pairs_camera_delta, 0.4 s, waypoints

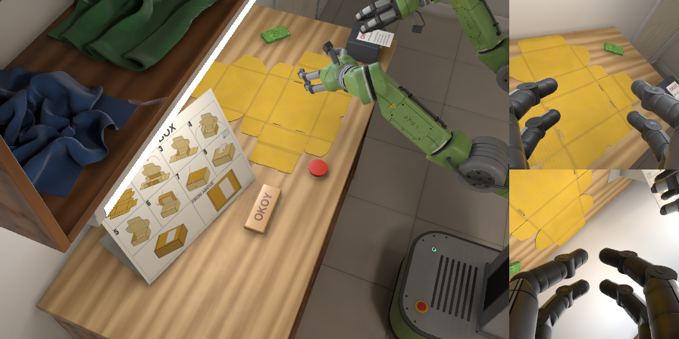R 300 -405 1339, -87 35 34, -32 11 -94, 10, tips 18 -13 146, 18 13 146, -18 13 146, -18 -13 147. L 169 -265 1264, -33 -32 89, 81 -58 9, 72, tips 18 44 147, 18 -44 147, -18 -44 147, -18 44 147. Base. Camera 1999, 0 -59 -81

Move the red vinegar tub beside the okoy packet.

R: position x=+65 y=+46 z=+69 rotation rx=+22.7 ry=+18.6 rz=-26.0 grip=+1 thumb thumb_x=+0 thumb_y=+0 thumb_z=+0 index index_x=+0 index_y=+0 index_z=+0 middle middle_x=+0 middle_y=+0 middle_z=+0 ring ring_x=+0 ring_y=+0 ring_z=-1 | L: position x=+7 y=+131 z=+5 rotation rx=-29.1 ry=+1.9 rz=-26.4 grip=+1 thumb thumb_x=+0 thumb_y=+1 thumb_z=+0 index index_x=+0 index_y=+0 index_z=+0 middle middle_x=+0 middle_y=+0 middle_z=+0 ring ring_x=+0 ring_y=+0 ring_z=+0 | base forward=+0 left=+0 turn_left=+0.0
